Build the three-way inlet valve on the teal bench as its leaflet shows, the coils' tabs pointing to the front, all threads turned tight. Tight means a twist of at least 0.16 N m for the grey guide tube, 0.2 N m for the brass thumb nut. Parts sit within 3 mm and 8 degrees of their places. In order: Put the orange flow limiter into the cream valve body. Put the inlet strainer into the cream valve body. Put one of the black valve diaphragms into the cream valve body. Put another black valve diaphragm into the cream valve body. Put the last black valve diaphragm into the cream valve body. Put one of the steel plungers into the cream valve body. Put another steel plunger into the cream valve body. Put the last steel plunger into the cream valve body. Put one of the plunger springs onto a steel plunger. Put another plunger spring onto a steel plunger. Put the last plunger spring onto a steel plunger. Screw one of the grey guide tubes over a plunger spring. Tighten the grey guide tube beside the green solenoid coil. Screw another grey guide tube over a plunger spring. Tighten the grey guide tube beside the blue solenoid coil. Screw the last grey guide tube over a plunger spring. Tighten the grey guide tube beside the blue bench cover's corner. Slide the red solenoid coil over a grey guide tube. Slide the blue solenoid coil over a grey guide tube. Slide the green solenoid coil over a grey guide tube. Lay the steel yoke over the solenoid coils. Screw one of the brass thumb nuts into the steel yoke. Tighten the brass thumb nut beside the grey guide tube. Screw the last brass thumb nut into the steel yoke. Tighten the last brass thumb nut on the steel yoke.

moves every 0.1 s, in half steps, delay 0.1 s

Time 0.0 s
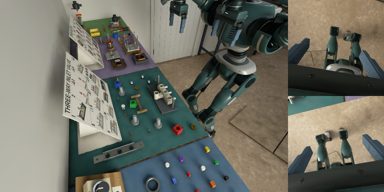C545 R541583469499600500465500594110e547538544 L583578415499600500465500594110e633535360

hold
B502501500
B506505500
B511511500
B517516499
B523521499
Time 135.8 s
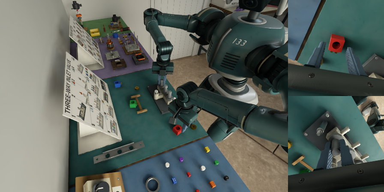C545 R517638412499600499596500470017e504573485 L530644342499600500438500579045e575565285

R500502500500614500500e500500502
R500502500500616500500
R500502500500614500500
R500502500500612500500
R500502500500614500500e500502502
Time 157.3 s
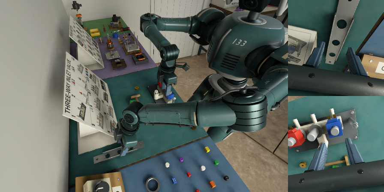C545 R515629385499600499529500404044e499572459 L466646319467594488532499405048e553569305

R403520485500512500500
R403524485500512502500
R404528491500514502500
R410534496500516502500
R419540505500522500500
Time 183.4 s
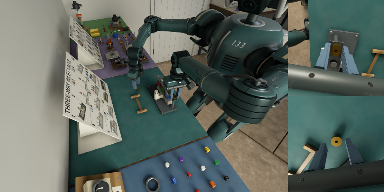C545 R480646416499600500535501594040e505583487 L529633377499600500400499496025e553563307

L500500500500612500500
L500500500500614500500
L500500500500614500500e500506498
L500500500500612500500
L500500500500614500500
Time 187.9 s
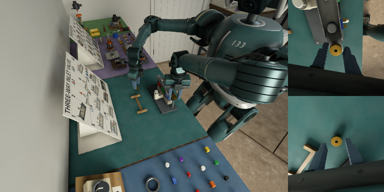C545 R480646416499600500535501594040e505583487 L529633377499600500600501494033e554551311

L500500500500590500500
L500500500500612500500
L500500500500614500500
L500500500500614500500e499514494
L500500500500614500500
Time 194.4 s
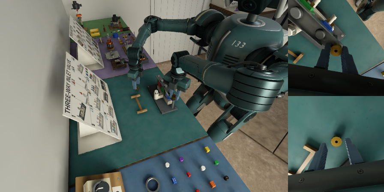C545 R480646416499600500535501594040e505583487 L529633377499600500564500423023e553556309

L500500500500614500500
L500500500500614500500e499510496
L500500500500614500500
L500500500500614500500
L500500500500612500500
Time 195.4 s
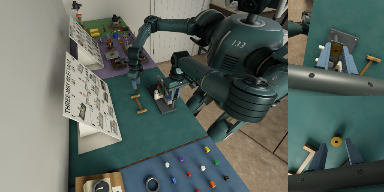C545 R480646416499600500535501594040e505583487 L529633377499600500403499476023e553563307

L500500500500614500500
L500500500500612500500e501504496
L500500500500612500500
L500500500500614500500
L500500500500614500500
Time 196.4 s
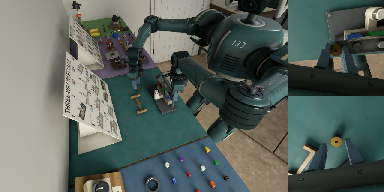C545 R480646416499600500535501594040e505583487 L529633378499600499522501598023e552568306

L500500498500614500500
L500500498500598500510
L500500498500524500500
L500500498500442500500
L500500500502396500500e502488500
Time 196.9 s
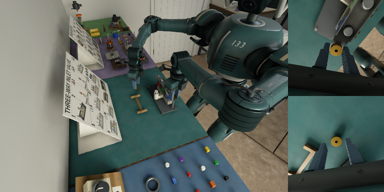C545 R480646416499600500535501594040e505583487 L529633377499600499573501568033e552569306

L500500502500386500500
L500500500500386500500
L500500500500386500500
L500500500500386500500
L500500500500386500500
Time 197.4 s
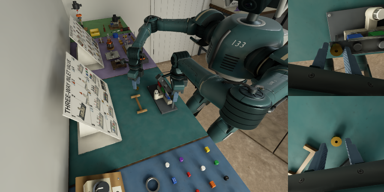C545 R480646416499600500535501594040e505583487 L529633377499600500482500598033e552567306

L500500500500386500500e502488500
L500500500502386500500
L500500502500388500500
L500500500500388500500
L500500500500386500500
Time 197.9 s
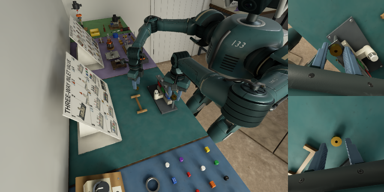C545 R480646416499600500535501594040e505583487 L529633377499600500407499536033e553565307

L502500500500388500500e502486502
L502500500500388500500
L500500500500388500500
L500500500500386500500
L500500500500386500500
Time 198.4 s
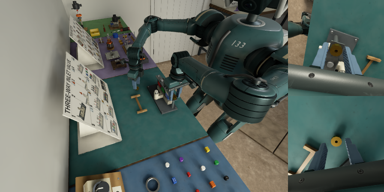C545 R480646416499600500535501594040e505583487 L529633377499600500420499440033e553562307

L500500500500388500500e501484504
L500500500500388500500
L500498500500388500500
L500500500500386500500
L500500500500386500500
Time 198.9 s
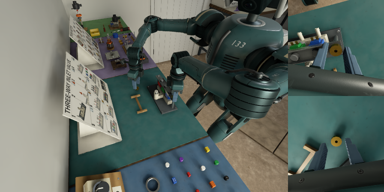C545 R480646416499600500535501594040e505583487 L529633377499600500508500400033e553559308

L500500502500386500500
L500500500500386500500e503478506
L500500500500386500500
L500500500500388500500
L500500500500394500500
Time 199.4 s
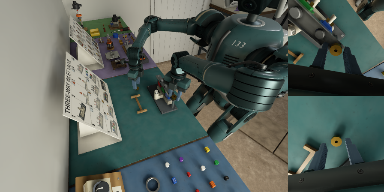C545 R480646416499600500535501594040e505583487 L529633377499600500589501454033e554554310

L500500500500432500500
L500500500500472500500
L500500500
hold
L500500500500508500484
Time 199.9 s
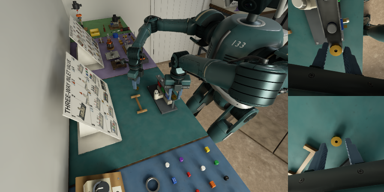C545 R480646416499600500535501594040e505583487 L529633377499600500600501494033e554553311

L500500500500546500500
L500500500500588500500
L500500500500612500500
L500500500500616500500
L500500500500616500492e499512496
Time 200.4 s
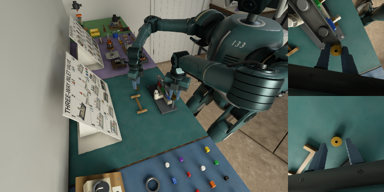C545 R480646416499600500535501594040e505583487 L529633377499600500578501437024e553557309

L500500500500618500500
L500500500500616500500
L500500500500614500500
L500500500500616500500
L500500500500618500500e498508500
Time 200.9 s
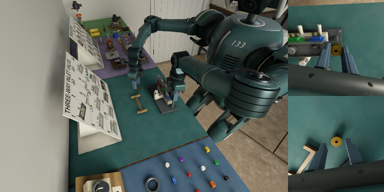C545 R480646416499600500535501594040e505583487 L529633377499600500475500403023e553561308

L500500500500616500500
L500500500500614500500
L500500500500614500500
L500500500500618502500
L500500500500616502500e500506498
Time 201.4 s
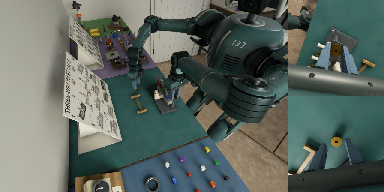C545 R480646416499600500535501594040e505583487 L529633378499600500407499463023e553564307

L500500500500602500510
L500500500500530500500
L500500500500450500500
L500500498500406500500
L500500500500398500500
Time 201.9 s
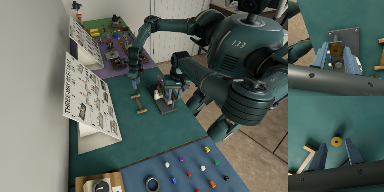C545 R480646416499600500535501594040e505583487 L529633377499600500401499488033e553564307

L500500500500398500500e501484504
L500500500500398500500
L500500500500398500500
L500500500500398500500
L500500500500396500500
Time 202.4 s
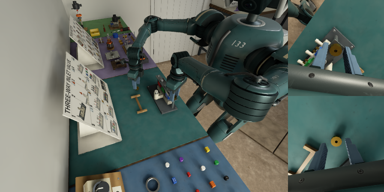C545 R480646416499600500535501594040e505583487 L529633377499600500449499414033e553561308

L500500500500396500500
L502500500500398500500
L500500500500406500500e501484506
L500500500500438500500
hold
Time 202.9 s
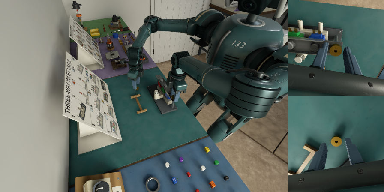C545 R480646416499600500535501594040e505583487 L529633377499600500533500406033e553558309

L500500500500496500500
hold
hold
L500500500500532500484
L500500500500564500500
L500500500500580500500
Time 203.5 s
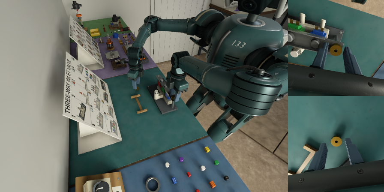C545 R480646416499600500535501594040e505583487 L529633377499600500524500403027e553559308

L500500500500582500500
L500500500500582500500
L500500500500580500500e501504496
L500500500500574500490
L500500500500568500500
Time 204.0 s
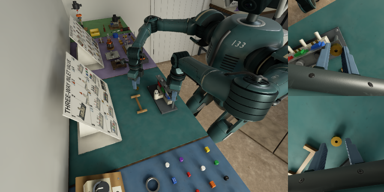C545 R480646416499600500535501594040e505583487 L529633377499600500454500411025e553561308

L500500500500564500500
L500500500500564500500
L500500500500566500500
L500500500500566500500
L500500500500564500500
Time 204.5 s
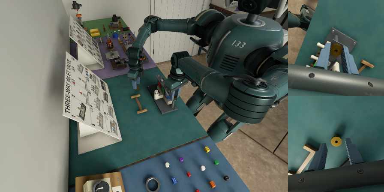C545 R480646416499600500535501594040e505583487 L529633378499600500412499452025e553564307

L500500500500564500500e500498500
L500500500500564500500
L500500500500564502500
L500500500500564502500
L500500500500566500500
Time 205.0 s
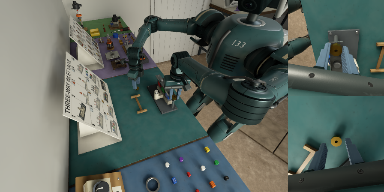C545 R480646416499600500535501594040e505583487 L529634378499600500400499507025e553564307

L500500500500566500500
L500500498500564500500
L500500498500564500500
L500500500500564500500
L500500500500566500500e500498502
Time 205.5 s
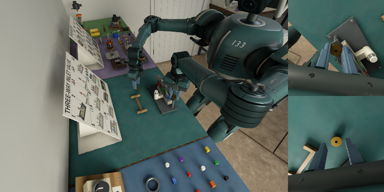C545 R480646417499600500535501594040e505583487 L529633378499600500421499561023e553567306

L500500500500562500500
L500500500500494500500
hold
hold
hold
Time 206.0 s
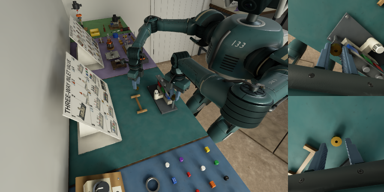C545 R480646416499600500535501594040e505583487 L529633378499600500431499572023e553566306

hold
L500500500500530500500
L500500500500560500500
L500500500500574500500
L500500500500576500500
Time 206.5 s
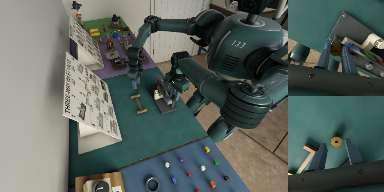C545 R480646416499600500535501594040e505583487 L529634378499600500451500587023e553567306

L500500500500576500500
L500500500500572500490
L500500500500546500490
L500500500500520500490
hold
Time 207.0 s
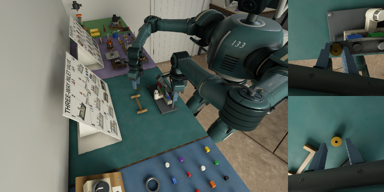C545 R480646416499600500535501594040e505583487 L529633378499600500502500600025e552569306

hold
hold
hold
R500514500500500500493 L500500500500500500510
R500526500 L500500500500500500508
R502530500
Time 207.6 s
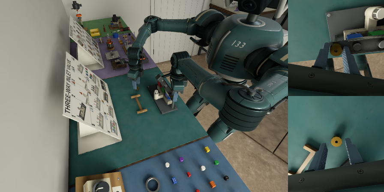C545 R480648416499600500535501594033e505585487 L529633378499600500503500600035e552569306

R502524500
R500514500
hold
hold
R500500500500500500484
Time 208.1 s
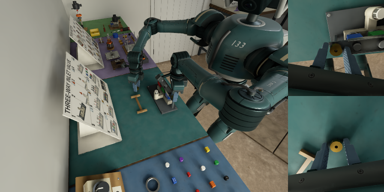C545 R480652416499600500535501594033e505586487 L529633378499600500503500600033e552569306

hold
hold
hold
hold
hold
R510480501500498500490 L503476496
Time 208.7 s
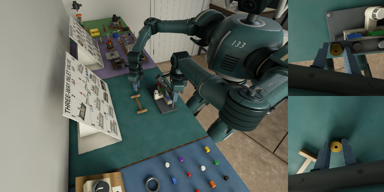C545 R480652416499600499535501594025e505586487 L529633378499600500503500600033e552569306

R524458503500492500500 L508452489
R542442506500462500500 L521448463
R557442510500432498500 L537464438e552476443
R571436510500414498500 L543482425
R581432511500410500500 L540496429
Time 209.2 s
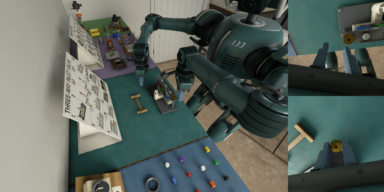C545 R492639418499600499495501600025e507580493 L535624367499600500503500600033e562563296

R585430514500408500500 L532502444498500500500
R583436513502412498500 L523502463
R571452512502422498500e507474509 L511502481
R555472508500436498500
R536498505500462498500 L500500500
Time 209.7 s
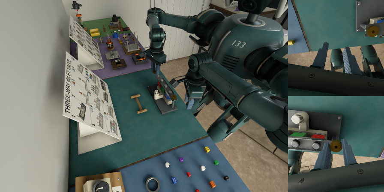C545 R511625422499600499429500571025e510574497 L540624358499600500503500600033e570565288

R520516503
R508518501
R502508500
hold
hold
R500506500
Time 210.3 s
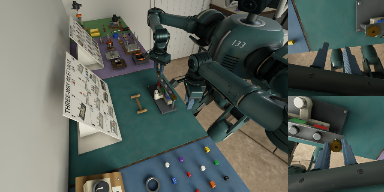C545 R514627422499600500425500567025e510576497 L540624358499600499503501600033e570564289

R500514500
R500516500
R500514500
R500512500
R500510500
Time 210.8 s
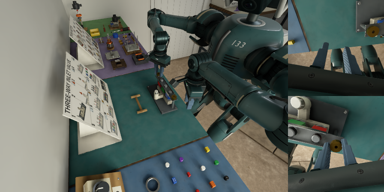C545 R514631422499600500425500567025e510577497 L540624358499600499503501600033e570564289

hold
hold
R500502500500544500500
R500502500500588500500
R500502500500610500500e500498500
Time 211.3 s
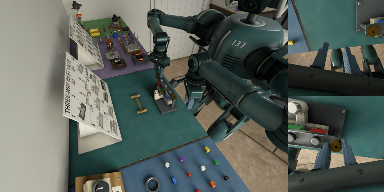C545 R514631422499600500448500586025e510578497 L540624358499600499503501600033e570564289

R500502500500612500500
R500502500500614500500
R500502500500610500500
R500502500500610500500e502496502 Le500500502
R500502500500612500500
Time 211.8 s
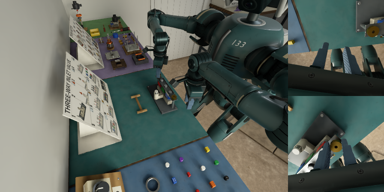C545 R514631422499600500543501590025e510577498 L540624358499600499503501600033e570564289

R500502500500612500500
R500502498500612500500
R500502498500612500500e500496502
R500504498500610500500
R500504498500610500500
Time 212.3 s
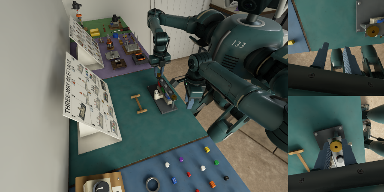C545 R514631422499600500599501513025e510577497 L540624358499600499503501600033e570565289

R500504498498612500500
R500504498498610502500
R500504498500610500500e500494502
R500504498500612500500
R498504500500612500500
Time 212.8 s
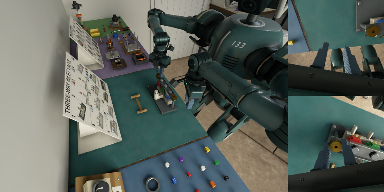C545 R514631422499600500565500424025e510576498 L540624358499600499503501600033e570564289

R498504500500612500500
R498504500500612500500
R498504500500612500500
R498504500500610500500e500498502
R498504500500610500500
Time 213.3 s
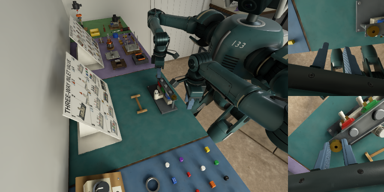C545 R514632422499600500471499404025e510577497 L540624358499600499503501600033e570564289

R498504500500612500500
R500504500500612500500
R500504500500598500510e500496500
R500504502500522500508
R498500500500440502500
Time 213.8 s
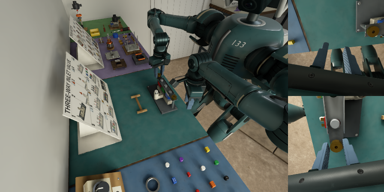C545 R514632422499600500413499450033e510576497 L540624358499600499503501600033e570564289

R500500500500396500500
R500500500500386500500
R500500500500386500500
R500498500500386500500e502496502 Le500500502
R500498500500386500500
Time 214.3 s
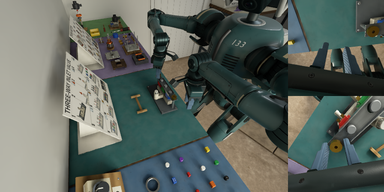C545 R514632422499600500502500400033e510577498 L540624358499600499503501600033e570564289

R500498500500386500500
R500500500500386500500
R500500500500388500500e500496498
R500500500500388500500
R500500500500386500500
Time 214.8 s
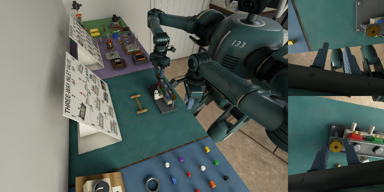C545 R514632422499600499581500441033e510577498 L540624358499600499503501600033e570564289

R500500500500388500500
R500500500500386500500
R500500500500388500500e500494498
R500500500500388500500
R500500500500386502500
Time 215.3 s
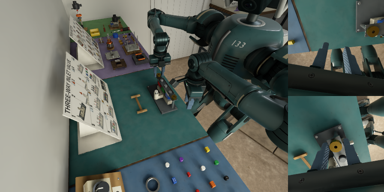C545 R514632422499600499593501537033e510577498 L540624358499600499503501600033e570564289

R500500500500386500500
R500500500500388500500
R500500500500388500500
R500500500500386500500e500496498
R500498500502386500500
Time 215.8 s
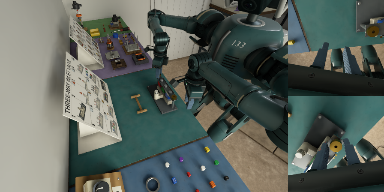C545 R514632422499600499517501599033e510578498 L540624358499600499503501600033e570564289

R500498500502388500500
R500500500500388500500
R500500500500386500500
R500500500500386500500e500498500
R500500500500386500500
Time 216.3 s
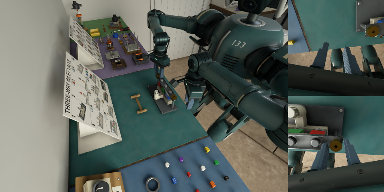C545 R514631422499600500426500567033e510578498 L540624358499600499503501600033e570564289

R498500500500394500500
R500500500500430500500
R500500500
hold
hold
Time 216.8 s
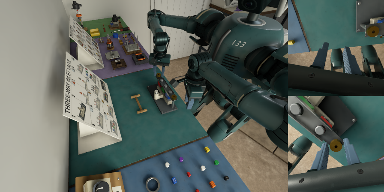C545 R514631422499600499402499522033e510578498 L540624358499600499503501600033e570564289

R500500500500546500484
R500500500500590500500e500494500 Le500500502
R500500500500610500500
R500500500500612500500
R500500500500614500500
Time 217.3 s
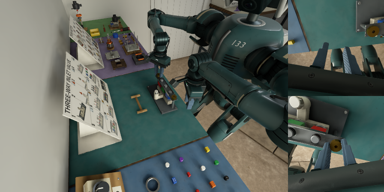C545 R514632422499600499440500580024e510578498 L540624358499600499503501600033e570564289

R500500500500614500492e500498500
R500500500500614500500
R500500500500612500500
R500500500500612500500e500496500
R500500500500614500500
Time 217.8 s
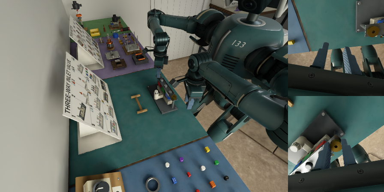C545 R514632422499600500537501593023e510577497 L540624358499600499503501600033e570564289

R500500500500614500500
R500500500498612500500
R500500500498612500500e502496502 Le500500502
R500500500500612500500
R500500500500614500500
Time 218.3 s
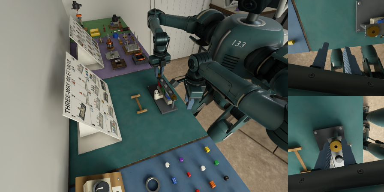C545 R514632422499600499598501519023e510577498 L540624358499600499503501600033e570564289

R500500500500614500500
R500500500500614500500e500496500
R500500500500612500500
R500500500500614500500
R500500500500612500500
